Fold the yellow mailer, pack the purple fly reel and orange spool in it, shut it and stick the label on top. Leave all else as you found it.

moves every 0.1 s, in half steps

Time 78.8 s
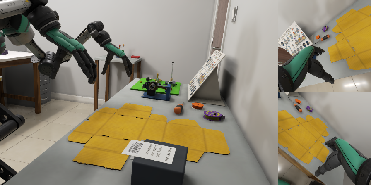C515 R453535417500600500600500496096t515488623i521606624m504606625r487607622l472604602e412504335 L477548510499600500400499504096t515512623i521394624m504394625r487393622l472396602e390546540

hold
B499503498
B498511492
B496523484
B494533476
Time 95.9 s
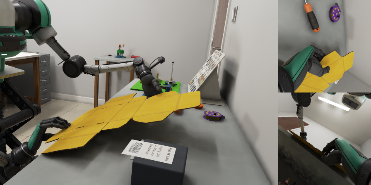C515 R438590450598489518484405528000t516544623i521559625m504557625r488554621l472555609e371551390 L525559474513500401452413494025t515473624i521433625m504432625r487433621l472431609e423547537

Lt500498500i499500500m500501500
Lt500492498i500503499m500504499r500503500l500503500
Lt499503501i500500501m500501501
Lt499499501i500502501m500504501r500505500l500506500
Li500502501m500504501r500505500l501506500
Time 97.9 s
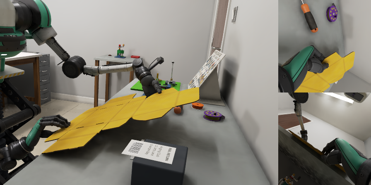C515 R438589450598503518498403524000t515543623i520558625m504557625r488554621l472555609e368548384 L525559474510497401445416497000t516461624i521448626m505450624r487452622l472451610e422548538

R503482497510500539500 L492508499494506481500
R504482499510502539500 L492508499496506480500
R506482498511502541500 L492510499496506480500e490506513
R506482498511500541500 L490510498496508480500e492504515
R507484496508500540500 L489510499494508481500t499477491i498511495r501502499
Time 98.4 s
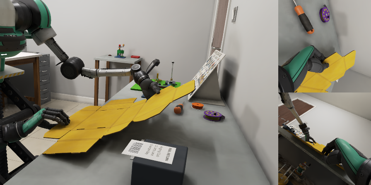C515 R437585450592534520531406516000t515542623i520558625m504557624r488555621l472555609e363540373 L523560475505491401431428503000t517461625i522448626m504449625r487452622l472451610e420549539

R506484498508500540500 L489510499494508481500
R506484498511500541500e491464471 L490510498494508481500
R506486498511500541500 L490508498496508480500
R504492499507500533500 L485500497498510476500e493504511
R502498499 L476488502500512469500e490506519
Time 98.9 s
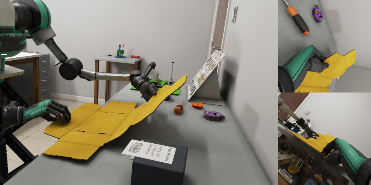C515 R437581450578558523558419509001t515541624i520558625m504558624r488555622l472555609e360532366 L521561475496486401419442511000t516461625i522448626m504449625r488451622l472451610e419550539

L471480506501512465500
L468476506502514462500i498510495m500505497
L468476506502514462500
L468476506502514462500
L468478506504512465500
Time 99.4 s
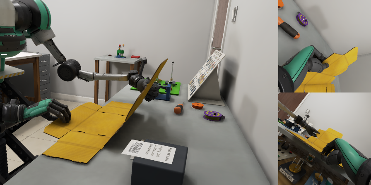C515 R437581450577559524559420509001t515542624i520558625m504558624r488555622l472555609e360531366 L513555477481491402407471520000t515462625i520449626m504449624r488451622l472451610e415553541

L468484506507508468500
L471488506508504469500
L471490506509504471500
L470490505509504471500
L470492505509504471500
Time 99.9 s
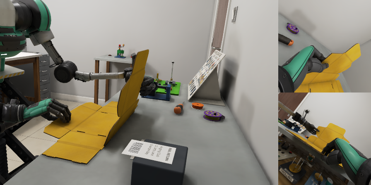C515 R437581450577559524559420509001t515542624i520558625m504558624r488555622l472555609e360531366 L505552479476504403403496524000t515462625i520449626m504450624r488452622l472451610e410556543

L471492506509504471500
L471492506509504471500
L468494506511500470500
L465496506511496467500
L464498507511492467500
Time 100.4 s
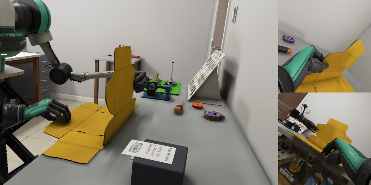C515 R437581450577559524559420509001t515542624i520558625m504558624r488555622l472555609e360531366 L497551481479519404405521525000t515462625i520449626m504450624r488452622l472451610e402559546

L462500508511490467500
L461502507513490466500r500501499
L463502505513492466500
L473502505508494475500
L488500502504498489500
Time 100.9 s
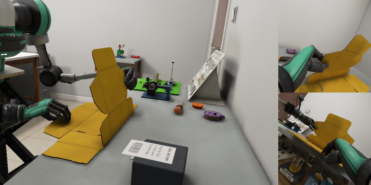C515 R437581450577559524559420509001t515542624i520558625m504558624r488555622l472555609e359531366 L488552483494532406413545521000t515462625i520449626m504450624r488452621l472451610e390563546

hold
hold
L499500498502502499500t501478491i501507497
L497502503509510492500t501489497i500504499m500502499r499500500
L497504505517518486500t500501500i499500500m500499500r500499500
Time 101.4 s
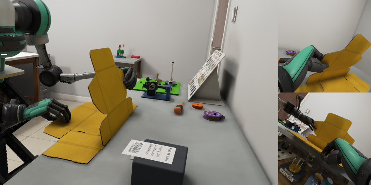C515 R437581450577559524559420509001t515542624i520558625m504558624r488555622l472555609e359531366 L488552483493535407415547524000t515462625i521448626m504450624r488452621l472451610e391563547

L496502508521524482500i499499500l500499500
L493504511522526479500t499500500i500501500r501500500
L492504512520526480500t499500500i500501500m500499500r500499500
L492504512520526480500i500501500l500499500
L493502511520526480500t499505499i499494499m500494500r500492500l500492500
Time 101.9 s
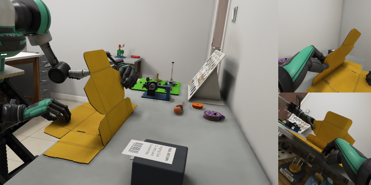C515 R437581450577559524559420509001t515542624i520558625m504558625r488555622l472555609e360531366 L485553486480554418433554551003t515464626i519445627m504448624r488451621l472450609e400558553

L495504512520524480500t499501499i500497499m500497501r500494500l500495500
L496502511520524480500t499506498i500490498m500493500r500492500l500489500
L495502510519526482500t500501499i501496497m500497500l500494500
L496500508519526482500t500505500i502493496m500492500r500491500l500492500
L495500507520526480500t501509501i502490497m500488501r500490500l500492500
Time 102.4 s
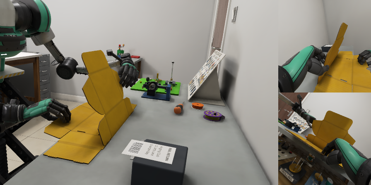C515 R437581450577559524559420509001t515542624i520558625m504558625r488555622l472555609e360531366 L484555489474571434457553573016t515469624i520434624m504441624r488441621l472439609e409553556

L497498505520526480500i502489498m500489501r500490500l500491500
L497496503520526480500t500506500r500492500l500491500
L497498500520524480500i501497500
L496498498520524480500i501500502
L496498498519526482500i500502502
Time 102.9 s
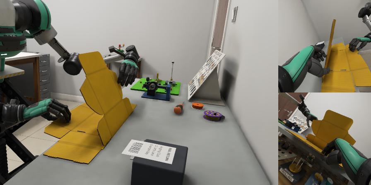C515 R437581450577559524559420509001t515542624i520558625m504558625r488555622l472555609e360531366 L483555491476586454485543589035t515477624i522423623m504430625r488429621l472427610e418546558

L496498498519526482500i500504502
L496500498520526480500i500505501
L496500498520524480500i500505501
L495500497520524480500i500505501
L492500496520526480500i500505501
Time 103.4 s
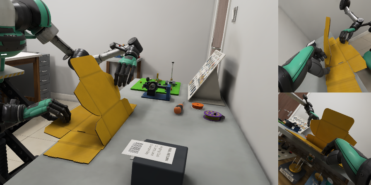C515 R437581450577559524559420509001t515542624i520558625m504558625r488555622l472555609e360531366 L482555491484596475513527595033t515477624i522428625m504430625r488429621l472427610e424541557

L492500496519526482500
L495500497520526483500i499503500
L495500497520526480500
L494500492519524482500t500497500i500503499m500502500r500502500l500502500
L496508483509514489500t500495499i500504499r500503500l500503500
